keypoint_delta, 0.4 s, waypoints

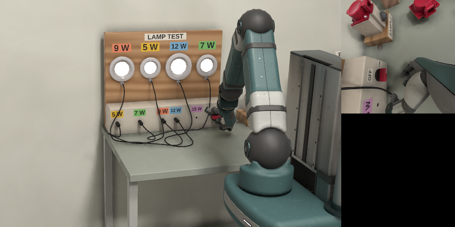R 171 616 1930, -58 41 70, 66 74 12, 30, tips 16 16 107, 16 78 107, 6 43 74. Base. Camera 1444, 1 29 96, 100 -2 0

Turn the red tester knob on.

R518453443500496504506502504t500500500i500500500m500500500 B500500500
